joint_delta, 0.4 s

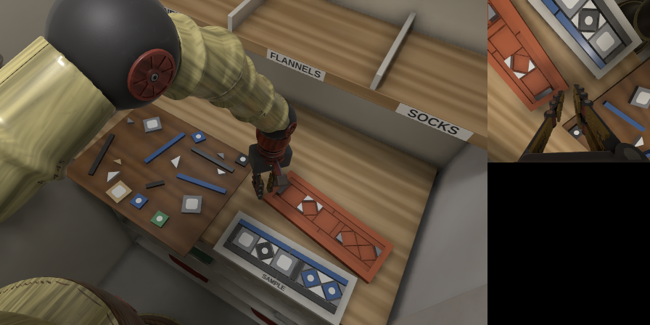R joints 12 28 36 81 0 35 -61, 617 -130 64, 0 0 -100, -75 66 0, 20. Torso joints 263. Base. Camera 193 -290 845, 49 27 -83, 52 -85 3

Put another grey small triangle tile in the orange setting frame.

R384486507517507491531500 B500500500
